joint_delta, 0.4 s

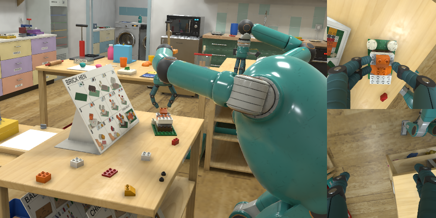R joints 129 145 -73 130 117 -107 -72, 248 -462 944, 0 1 -100, 0 100 1, 126, tips 0 -75 146, 12 74 147, -12 74 147. L joints 129 9 -71 51 -89 93 -79, 527 -172 829, -1 -3 -100, -85 -52 2, 40, tips 0 29 145, 12 -28 146, -12 -28 146. Torso joints 313. Base. Camera -54 1261 1251, 36 -89 -28, -92 -39 5

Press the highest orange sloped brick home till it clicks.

L516494472492471507497501t500500500i500500500m500500500 B500500500
